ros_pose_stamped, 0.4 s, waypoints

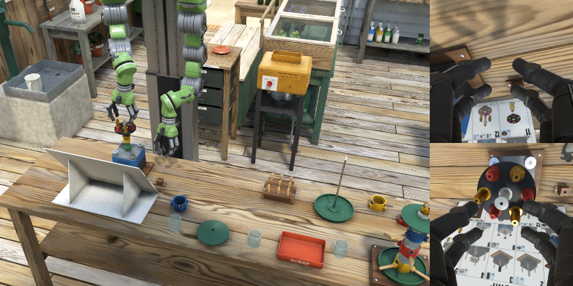R 534 29 305, 0 -17 -99, -1 99 -17, 50, tips 18 -34 147, 18 33 147, -18 33 146, -18 -33 147. L 454 183 101, 21 -6 -97, 26 97 0, 24, tips 18 20 147, 18 -20 146, -18 -20 146, -18 20 147. Base. Camera 1894 823 1270, -78 -22 -58, -28 96 1
right_pose: {position: {x: 0.5340, y: 0.0289, z: 0.3047}, orientation: {x: 0.005, y: -0.997, z: 0.083, w: 0.001}}
right_gripper: {position: 0.0505}
right_thumb: {thumb_x: 0.0185, thumb_y: -0.0336, thumb_z: 0.1468}
right_index: {index_x: 0.0184, index_y: 0.0329, index_z: 0.1465}
right_middle: {middle_x: -0.0184, middle_y: 0.0327, middle_z: 0.1462}
right_ring: {ring_x: -0.0184, ring_y: -0.0334, ring_z: 0.1465}
left_pose: {position: {x: 0.4541, y: 0.1832, z: 0.1008}, orientation: {x: 0.131, y: 0.985, z: -0.016, w: 0.111}}
left_gripper: {position: 0.0240}
left_thumb: {thumb_x: 0.0184, thumb_y: 0.0199, thumb_z: 0.1465}
left_index: {index_x: 0.0184, index_y: -0.0200, index_z: 0.1463}
left_middle: {middle_x: -0.0184, middle_y: -0.0197, middle_z: 0.1464}
left_ring: {ring_x: -0.0184, ring_y: 0.0198, ring_z: 0.1466}
base: {forward: 0.0000, left: 0.0000, turn_left: 0.000}

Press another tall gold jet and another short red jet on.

right_pose: {position: {x: 0.5335, y: 0.0286, z: 0.2977}, orientation: {x: 0.004, y: -0.997, z: 0.083, w: 0.001}}
right_thumb: {thumb_x: 0.0185, thumb_y: -0.0343, thumb_z: 0.1469}
right_index: {index_x: 0.0184, index_y: 0.0332, index_z: 0.1466}
right_middle: {middle_x: -0.0184, middle_y: 0.0330, middle_z: 0.1463}
right_ring: {ring_x: -0.0184, ring_y: -0.0338, ring_z: 0.1466}
left_pose: {position: {x: 0.4538, y: 0.1827, z: 0.1011}, orientation: {x: 0.131, y: 0.985, z: -0.016, w: 0.111}}
left_gripper: {position: 0.0238}
left_thumb: {thumb_x: 0.0184, thumb_y: 0.0200, thumb_z: 0.1465}
left_index: {index_x: 0.0184, index_y: -0.0201, index_z: 0.1462}
left_middle: {middle_x: -0.0184, middle_y: -0.0186, middle_z: 0.1457}
left_ring: {ring_x: -0.0184, ring_y: 0.0194, ring_z: 0.1467}
base: {forward: 0.0004, left: 0.0005, turn_left: 0.000}
